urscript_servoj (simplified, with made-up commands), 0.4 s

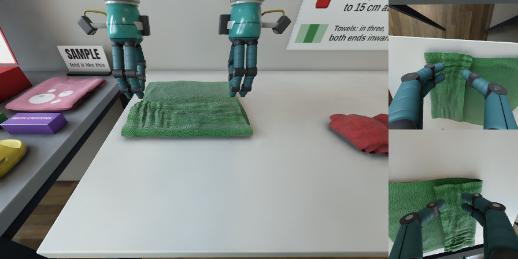R joints 86 32 -71 63 90 -92 -133, 527 -92 895, -17 -1 -99, -99 -2 17, 30, tips 0 -24 145, 12 23 146, -12 23 146. L joints 87 38 -78 69 -84 88 48, 523 129 894, -15 1 -99, 99 0 -15, 31, tips 0 25 145, 12 -23 147, -12 -23 147. Torso joints 483. Base. Head 0 40. Camera 194 2 1048, 76 0 -64, 0 -100 0
right: servoj([1.4925, 0.5523, -1.2378, 1.0933, 1.5793, -1.6136, -2.3285])
right: rq_move(193)
right: set_thumb([0.000, -0.024, 0.145])
right: set_index([0.012, 0.023, 0.146])
right: set_middle([-0.012, 0.023, 0.146])
left: servoj([1.5269, 0.6664, -1.3609, 1.1959, -1.4741, 1.5314, 0.8306])
left: rq_move(192)
left: set_thumb([0.000, 0.025, 0.145])
left: set_index([0.012, -0.023, 0.147])
left: set_middle([-0.012, -0.023, 0.147])
set_torso([0.483])
set_base([0.000, 0.000, 0.0000])
set_head([-0.0009, 0.6995])

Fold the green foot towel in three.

right: servoj([1.4930, 0.5511, -1.2382, 1.0921, 1.5791, -1.6139, -2.3279])
right: set_middle([-0.012, 0.024, 0.146])
left: servoj([1.5263, 0.6675, -1.3609, 1.1965, -1.4740, 1.5312, 0.8297])
left: rq_move(193)
left: set_index([0.012, -0.023, 0.146])
set_base([-0.001, -0.052, 0.0548])
